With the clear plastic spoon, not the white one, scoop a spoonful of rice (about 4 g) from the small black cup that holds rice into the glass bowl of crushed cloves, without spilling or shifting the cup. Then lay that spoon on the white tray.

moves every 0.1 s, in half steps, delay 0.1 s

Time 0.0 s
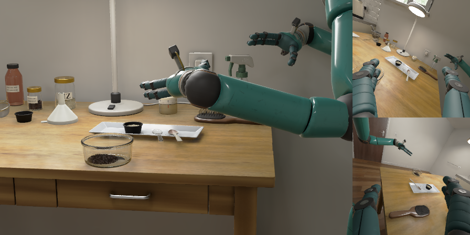C514 R572558702439514422425458552126t500425646i512574647m488574647e669569708 L499556578477507597590464524126t500575645i512426647m488426647e585568525

hold
R500496500 L500498500
Re499510506 L500496500e500502500
R500496500e499522512 Le498506498
Re498532516 L500498500e498510498
Re496534522 Le496512496
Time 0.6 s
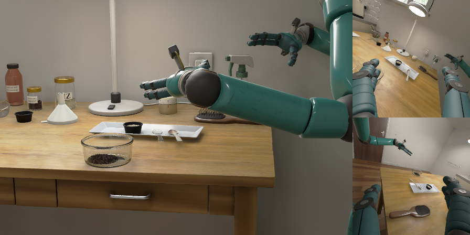C514 R572558701438514422425459552126t500425646i512574647m488574647e669571709 L499556578477508597590464524126t500575645i512426647m488426647e585568525

Re494540521 Le497514494
Re491544523 Le497518494
Re490542523 Le495518493
R500498502e488540523 Le495518493
Re488536521 L500498500e495518493
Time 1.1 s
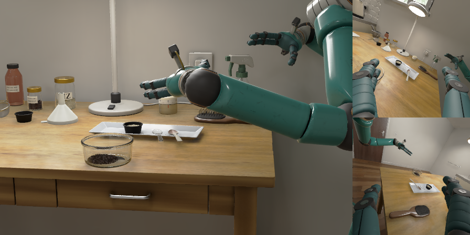C514 R572558701438514422425458552126t500425646i512574647m488574647e667582715 L499556578477508597590464524126t500575645i512426647m488426647e584572523

R500500500e490530517 Le497516494
Re493524513 L500500500e496512496
R500502500e495518510 L500502500e498510498
Re498512504
hold
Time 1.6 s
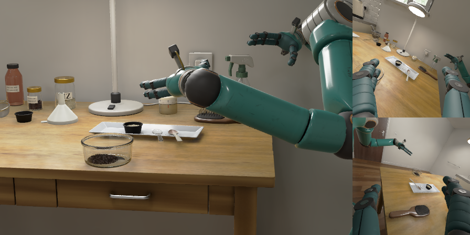C514 R572558702438514422425458552126t500425646i512574647m488574647e665590720 L499556578478507597590464524126t500575645i512426647m488426647e583576522

hold
hold
hold
hold
E440500
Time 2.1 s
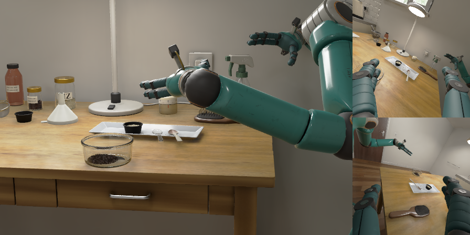C514 R572558702438514422425458552126t500425646i512574647m488574647e665590720 L499556578478507597590464523126t500575645i512426647m488426647e583576522

hold
hold
hold
hold
hold
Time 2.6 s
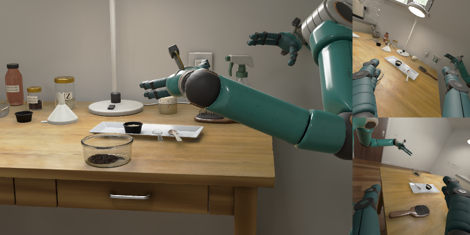C514 R572558702438514422425458552126t500425646i512574647m488574647e665591720 L499556578478507597590464523126t500575645i512426647m488426647e583576522

L498506518495510511500t500494500i500506500m500506500
L496512537490520523500t500488500i500512500m500512500
L491518553485528534500t500488500i500512500m500512500
R500500500 L490520563482532540500t500490500i500511500m500511500
L491520565482536542500t500493500i500511500m500511500
